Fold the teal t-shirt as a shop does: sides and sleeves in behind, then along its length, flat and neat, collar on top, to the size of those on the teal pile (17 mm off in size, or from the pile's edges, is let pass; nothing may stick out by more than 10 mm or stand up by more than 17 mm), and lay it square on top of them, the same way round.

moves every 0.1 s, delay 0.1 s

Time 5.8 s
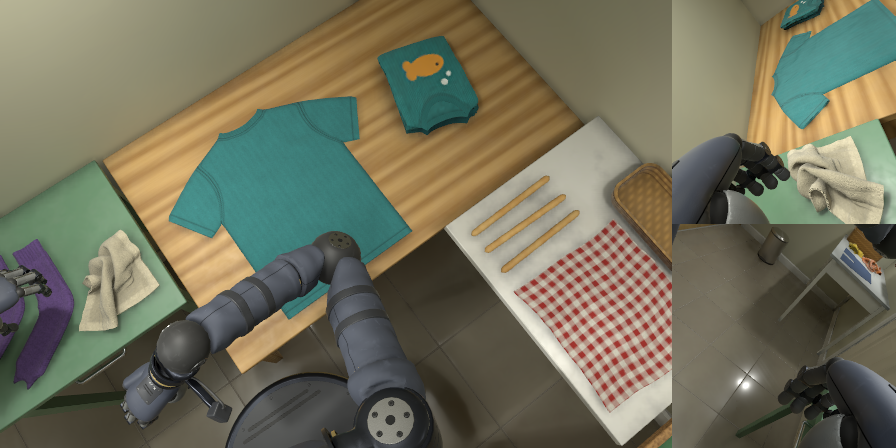C575 R430747239500600500425500434062t515508625i521585625m504585625r488586622l473588610e500738299 L367742277500600501441501419062t515492624i521414626m504414625r488414622l473412609e348709182

R495500494500497500500 L498501498
R497500497 L498500499500501500500
hold
R500500500 L500500499
hold
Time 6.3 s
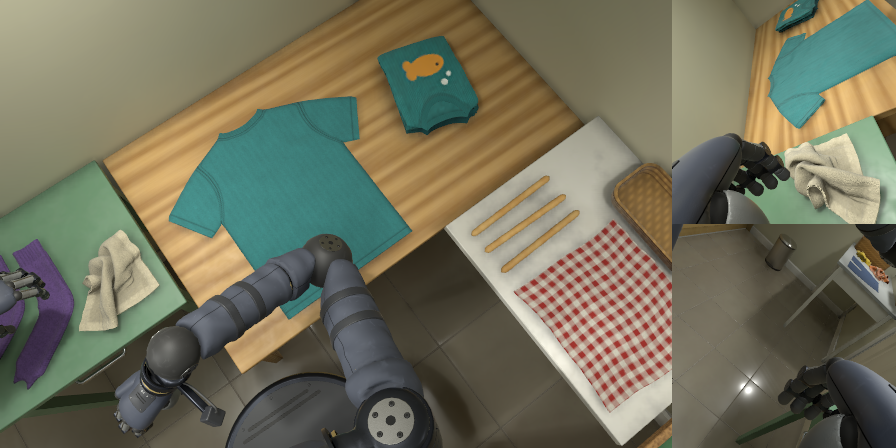C575 R428747237500600500427500432062t515508625i521585625m504585625r488586622l473588610e497738298 L366742276500600500440501420062t515492624i521414626m504414625r488414622l473412609e348709182

hold
hold
B500500496
B500500490
B500500482
B500500474
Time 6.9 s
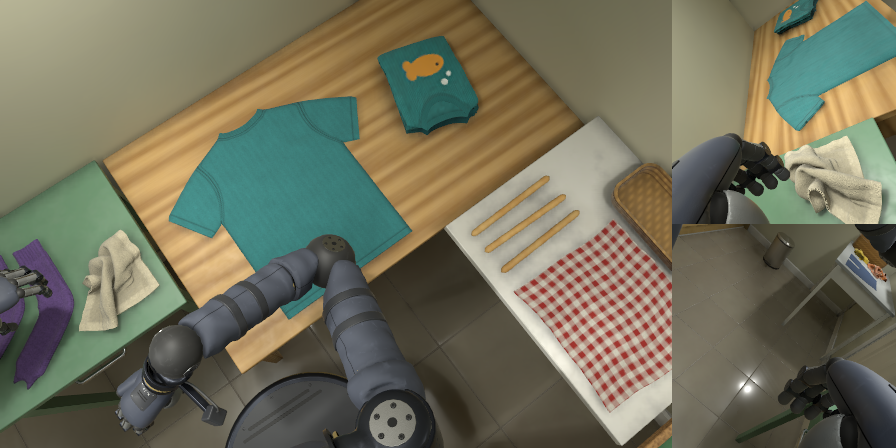C575 R429747238500600500425500433062t515508625i521585625m504585625r488586622l473588610e498738298 L368742278500600500438501421062t515492624i521414626m504414625r488414622l473412609e348709183

L501500501 B500500466
L501500501 B500500460
L501500501 B500500454
B500500448
B500500441
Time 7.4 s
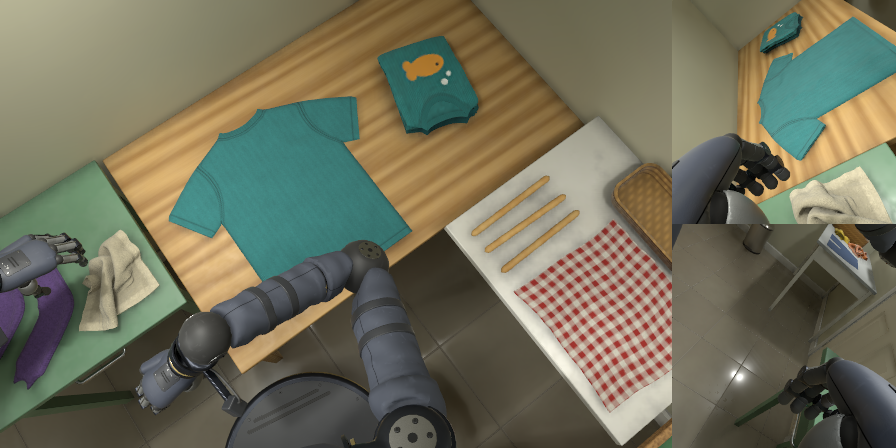C575 R437747246500600500417500445062t515508625i521585625m504585625r488586622l473588610e513738296 L382742294501600500428501431062t515492624i521414626m504414625r488414622l473412609e349709201

B500500436
L502499501 B500500431
B500500428
R501500500 B500500424
B500500421
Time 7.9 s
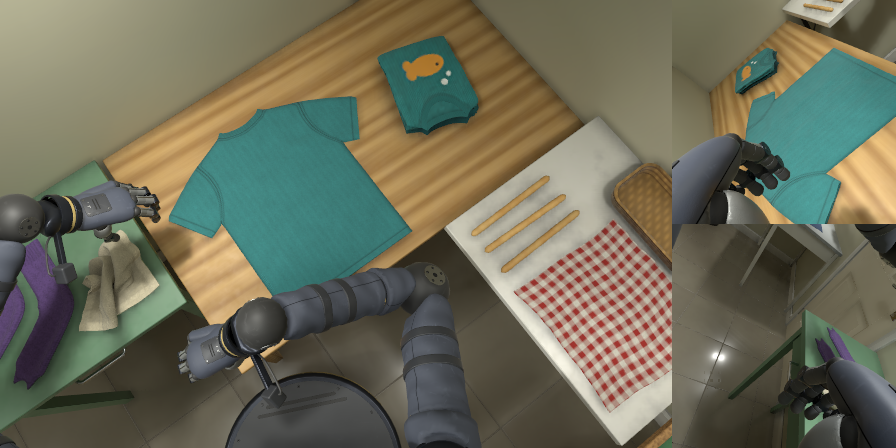C575 R456747257500600500405500470062t515508625i521585625m504585625r488586622l473588610e545738283 L417742319501600500412501453062t515492624i521414626m504414625r488414622l473412609e360709241

B500500418
B500500416
B500500415
B500500414
B500500414
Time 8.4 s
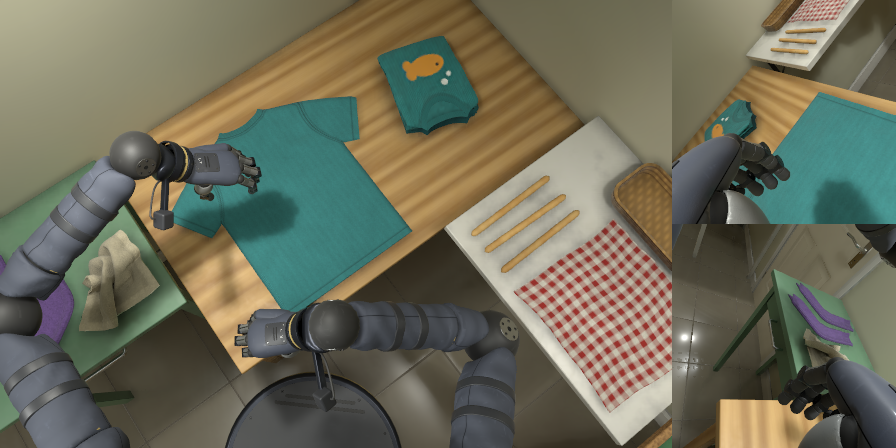C575 R477747262500600500400500497062t515508625i521585625m504585625r488586622l473588610e567738265 L457742333501600500402500480062t515492624i521414626m504414625r488414622l473412609e378709270

L500500499500501500500 B500500415
B500500417
B500500420
B500500423
B500500426
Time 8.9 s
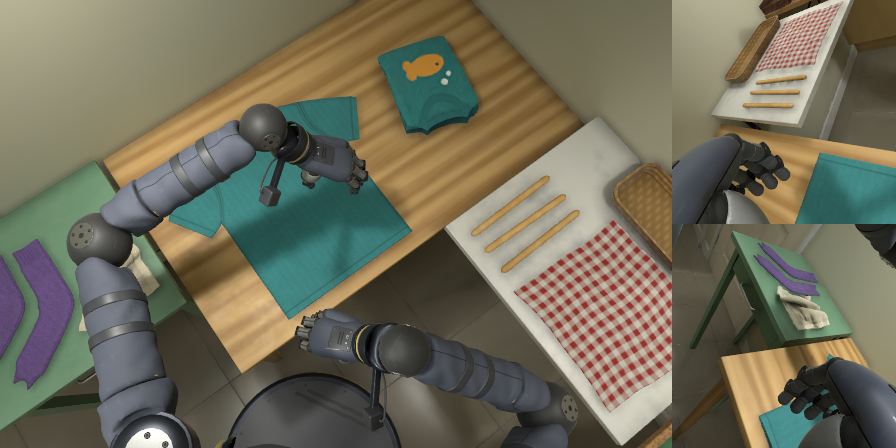C575 R501747261500600500404500528062t515508625i521585625m504585625r488586622l473588610e588739236 L504742334500600500401500512062t515492624i521414626m504414625r488414622l473412609e410709299

B500500430
B500500435
B500500440
B500500445
B500500452
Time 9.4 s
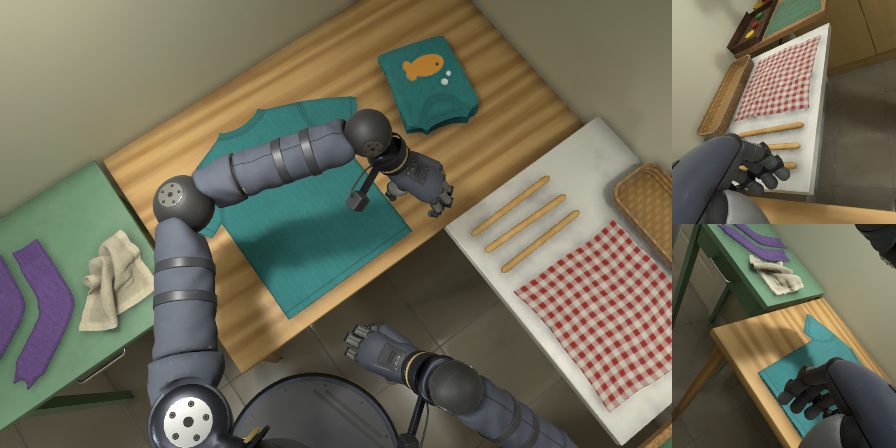C575 R520747255500600500414500551062t515508625i521585625m504585625r488586622l473588610e598739209 L540742325500600500406500535062t515492624i521414626m504414625r488414622l473412609e441709315

L499500500 B500500459
B500500465
L498500501500499500500 B500500472
B500500479
B500500487
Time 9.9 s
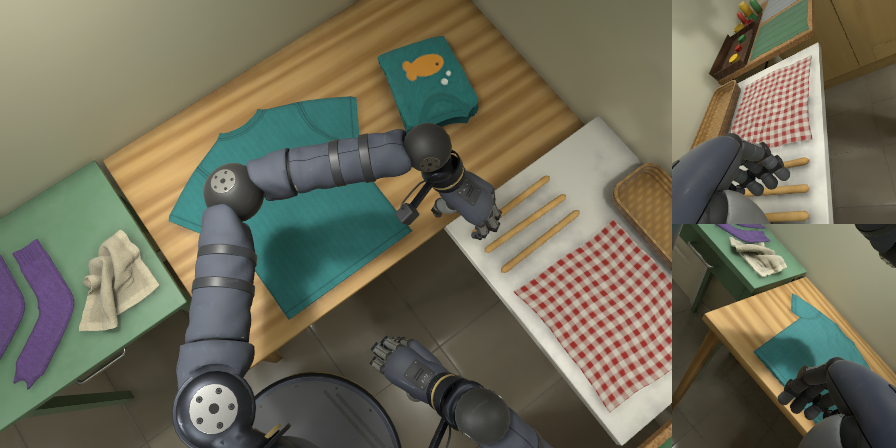C575 R529747249500600500421500562062t515508625i521585625m504585625r488586622l473588610e600739192 L558742317500600500412500547062t515492624i521414626m504414625r488414622l473412609e461709320

R499499501
B506500499
B517500500
R501501501 B531500500
B543500500
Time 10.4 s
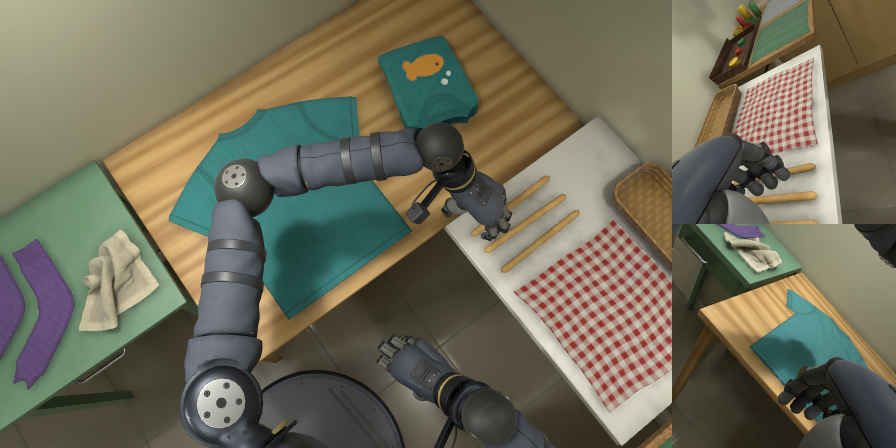C575 R532746251501600500423500563062t515508625i521585625m504585625r488586622l473588610e602738191 L562741318501600500413501549062t515492624i521414626m504414625r488414622l473412609e466709322

B553500499
B560500499
B563500499
B563500499
B561500498
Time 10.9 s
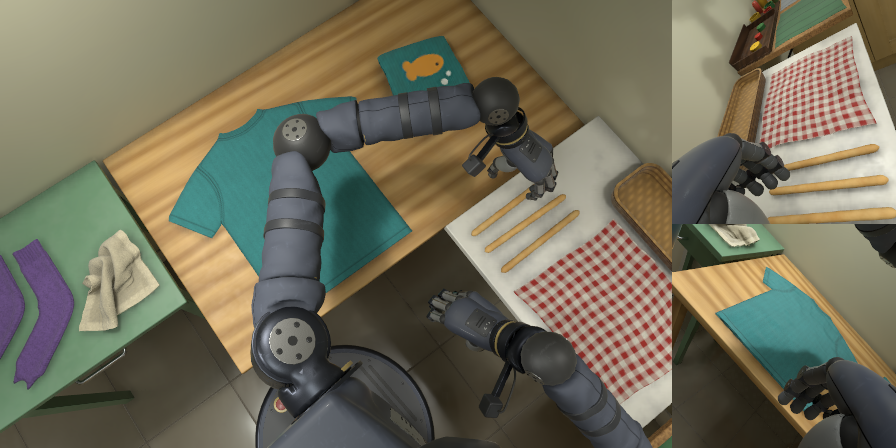C575 R556747272500600500423500563062t515508625i521585625m504585625r488586622l473588610e623738210 L586742339500600500413500549062t515492624i521414626m504414625r488414622l473412609e487709341

B556500498
L499499499 B547500499
B536500499
B524500499
B511500500
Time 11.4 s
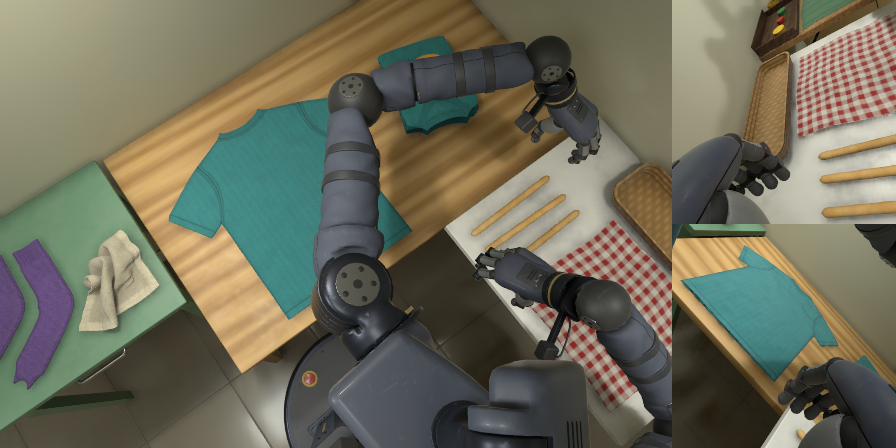C575 R576747289500600499423500564062t515508625i521585625m504585625r488586622l473588610e644738227 L606743355500600499413500549062t515492624i521414626m504414625r488414622l473412609e509709359

B502500505
B499500514
B499500526
L499500502 B500500537
L499501503 B500500546
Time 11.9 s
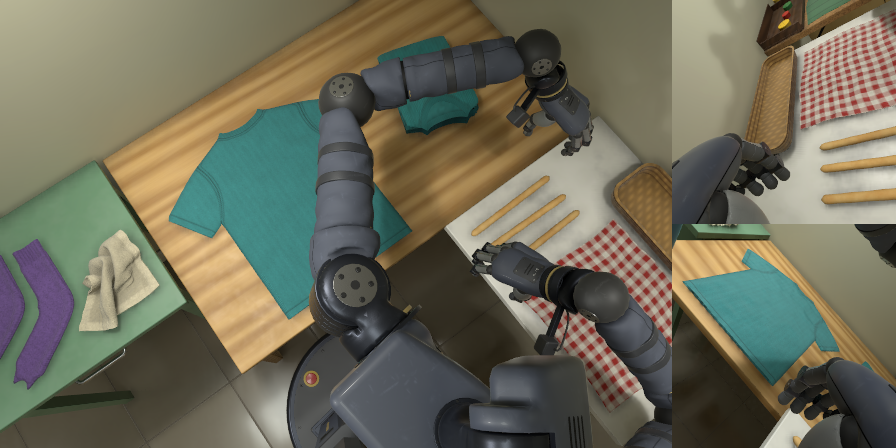C575 R573747291500600500420500560062t515508625i521585625m504585625r488586622l473588610e646738233 L600742359500600500411500545062t515492624i521414626m504414625r488414622l473412609e506709360

R499500501 B500500555
B500500563
R498499499500499500500 L498499499 B500500569
R499500500 B500500574
B500500577
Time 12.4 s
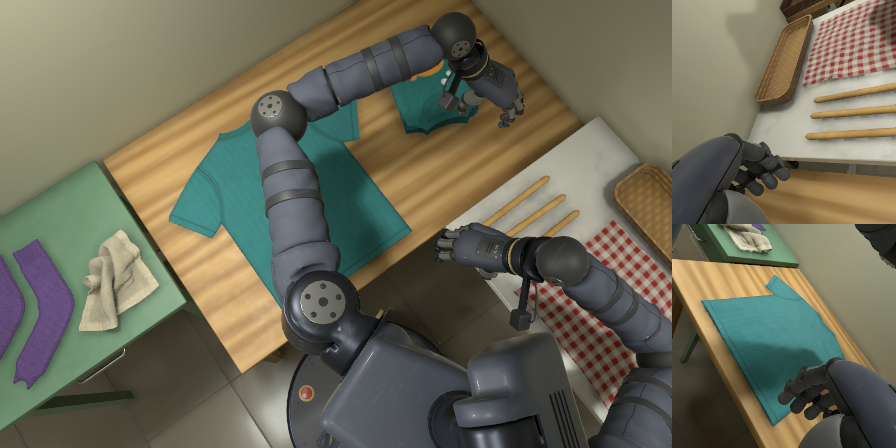C575 R557747299500600500408500540062t515508625i521585625m504585625r488586622l473588610e641738257 L568742372500600500403500524062t515492624i521414626m504414625r488414622l473412609e478709352

B500500580
B500500581
B500500580
B500500577
B500500574
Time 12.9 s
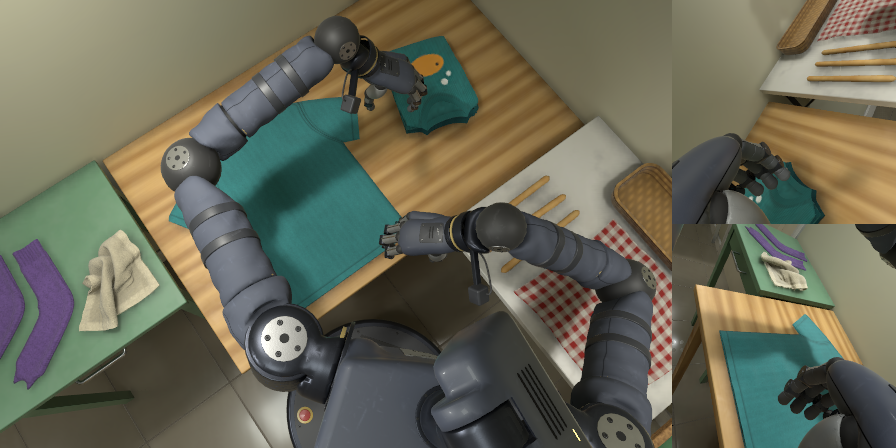C575 R534747303500600500401500511062t515508625i521585625m504585625r488586622l473588610e627738288 L524742376500600500400500494062t515492624i521414626m504414625r488414622l473412609e443709331

B500500569
B500500562
B500500553
B500500544
L502500500 B500500535
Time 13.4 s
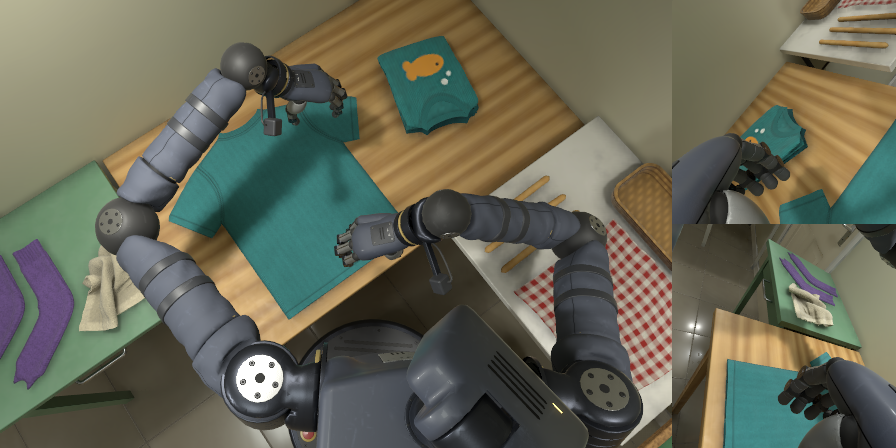C575 R516747301500600500401500488062t515508625i521585625m504585625r488586622l473588610e609738309 L489742370501600500404501471062t515492624i521414626m504414625r488414622l473412609e420709306

B500500525
B500500514
R502500500 L502500500
hold
hold
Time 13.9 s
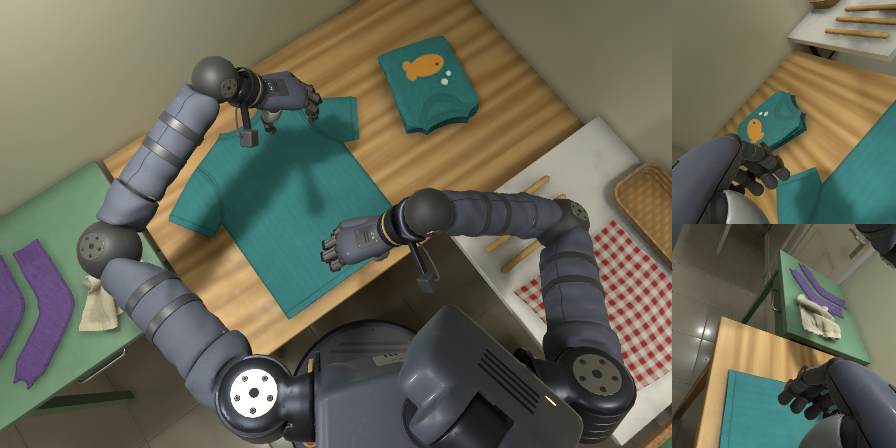C575 R511747300500600500402500481062t515508625i521585625m504585625r488586622l473588610e602738315 L480742367501600500406500465062t515492624i521414626m504414625r488414622l473412609e414709297

hold
R499500500500501500500
hold
hold
hold
B500500503
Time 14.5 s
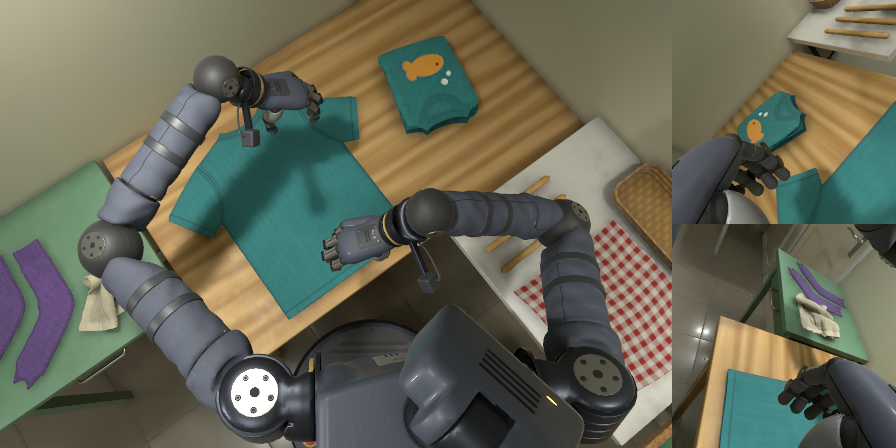C575 R512747300500600500402500482062t515508625i521585625m504585625r488586622l473588610e603739315 L481742367500600500406500465062t515492624i521414626m504414625r488414622l473412609e414709297

B500500513
B500500529
L498500499 B500500546
R498500499 B500500558
B500500566
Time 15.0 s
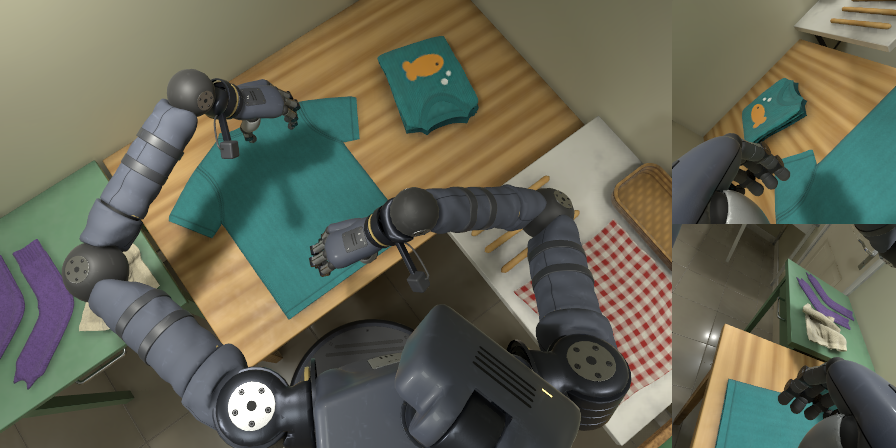C575 R505747298500600500404500473062t515508625i521585625m504585625r488586622l473588610e596739320 L467742361500600500410500456062t515492624i521414626m504414625r488414622l473412609e409709288

L499500499 B500500570
B500500571
B500500567
B500500559
B500500547
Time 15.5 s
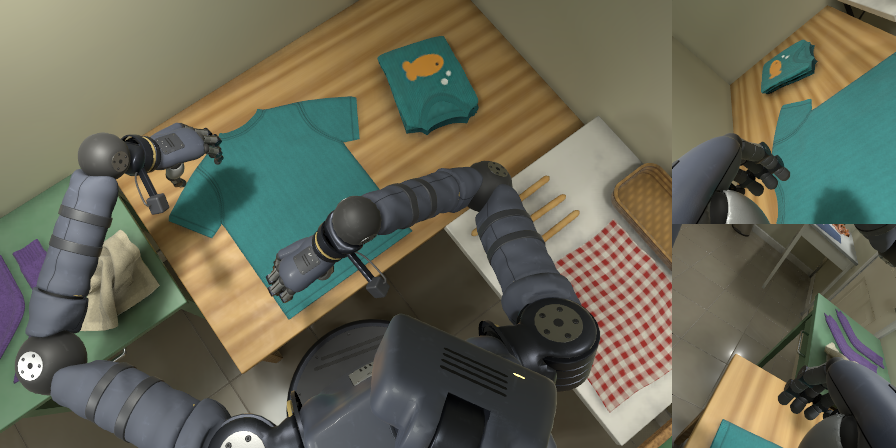C575 R487747289500600500414500449062t515508625i521585625m504585625r488586622l473588610e570739333 L434742340501600500424500435062t515492624i521414626m504414625r488414622l473412609e397709255

B500500533
L502499501 B500500517
L502499502
L502500502
R501500501
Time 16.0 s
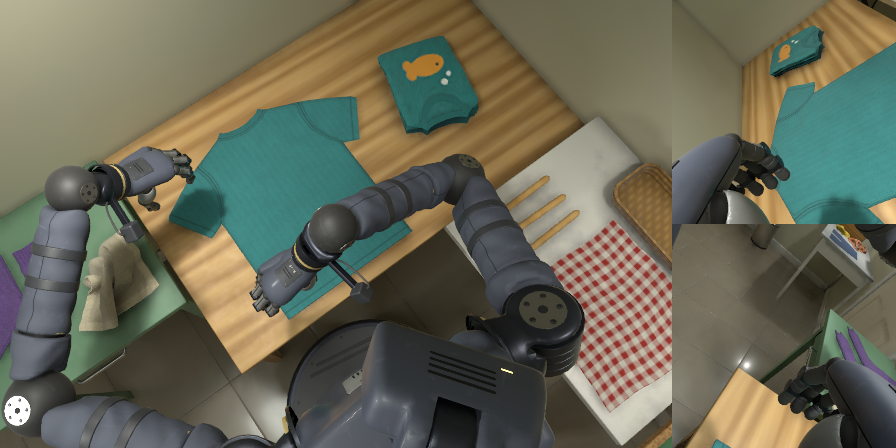C575 R482747285500600500418500442062t515508625i521585625m504585625r488586622l473588610e558738336 L425742332500600500430500429062t515492624i521414626m504414625r488414622l473412609e395709241

hold
hold
hold
hold
Re501497502
